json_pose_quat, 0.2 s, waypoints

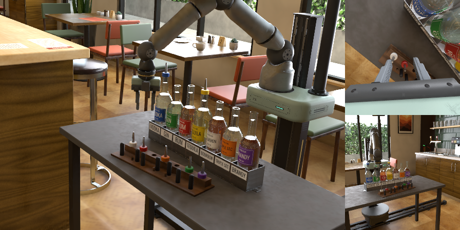R 619 -174 186, -1 0 -100, -79 61 0, 47. Base. Camera 1641 1233 749, -60 -73 -32, -78 62 6
{"arm": {"position": [0.619, -0.174, 0.186], "rotation": [0.004, 0.441, -0.898, 0.000], "gripper": 0.047}, "base": [0.000, 0.000, 0.000]}

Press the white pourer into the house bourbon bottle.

{"arm": {"position": [0.652, -0.170, 0.146], "rotation": [0.001, 0.442, -0.897, 0.001]}}
